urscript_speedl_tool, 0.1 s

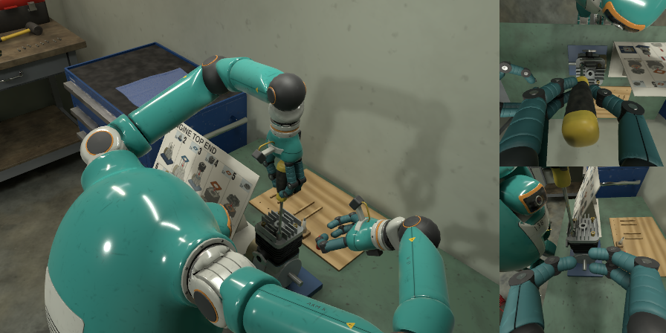R 172 730 729, -59 56 58, 71 1 70, 16, tips 0 -17 129, 12 16 130, -12 16 131. L 73 644 790, 0 100 1, -63 -1 78, 16, tips 0 17 144, 12 -16 146, -12 -17 146. Base. Camera 1017, 0 60 80, 100 0 0

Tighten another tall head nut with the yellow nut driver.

speedl(in_tool([0.000, 0.000, 0.000, 0.00, 0.00, 0.00]), a=5) # right
rq_move(223) # right
set_thumb([0.000, 0.000, 0.000]) # right
set_index([0.000, 0.000, 0.000]) # right
set_middle([0.000, 0.000, 0.000]) # right
speedl(in_tool([0.004, 0.000, 0.000, 0.03, 0.00, 0.02]), a=5) # left
rq_move(252) # left
set_thumb([0.000, 0.000, 0.000]) # left
set_index([0.000, 0.000, 0.000]) # left
set_middle([0.000, 0.000, 0.000]) # left
set_base([0.000, 0.000, 0.00])
